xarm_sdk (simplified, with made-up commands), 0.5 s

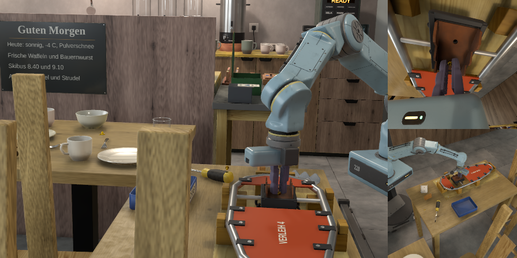R 613 366 76, 1 0 -100, -100 -4 -1, 8. Base. Camera 1077 1418 445, -25 -95 -21, -97 25 2
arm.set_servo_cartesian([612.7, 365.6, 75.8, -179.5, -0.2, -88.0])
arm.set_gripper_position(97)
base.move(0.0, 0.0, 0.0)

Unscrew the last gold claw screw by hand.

arm.set_servo_cartesian([615.1, 365.1, 73.9, -179.2, -0.2, -28.7])
arm.set_gripper_position(0)
base.move(-0.1, -0.1, 0.0)
